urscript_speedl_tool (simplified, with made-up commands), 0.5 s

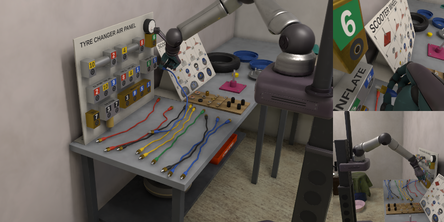R -19 627 1696, -49 87 10, 49 17 85, 2, tips 18 34 106, 19 56 108, 6 45 62, -10 42 56, -22 41 51. Base. Camera 1616, 0 45 89, 100 -1 0

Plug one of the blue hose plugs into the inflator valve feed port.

speedl(in_tool([0.014, 0.006, 0.011, 0.00, 0.00, 0.00]), a=5)
rq_move(254)
set_thumb([0.000, 0.000, 0.000])
set_index([0.000, 0.000, 0.000])
set_middle([0.000, 0.000, 0.000])
set_ring([0.000, 0.000, 0.000])
set_little([0.000, 0.000, 0.000])
set_base([0.000, 0.000, 0.000])
